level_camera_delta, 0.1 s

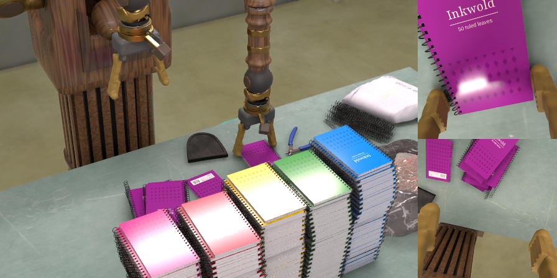R -136 749 1190, 0 100 0, -88 0 -48, 100. L 136 1092 1438, 1 100 -1, -90 1 -43, 92. Camera 1108, 1 60 80, 100 -1 0

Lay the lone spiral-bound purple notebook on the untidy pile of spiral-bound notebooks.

R500500500500500500500 L480502559500501501496
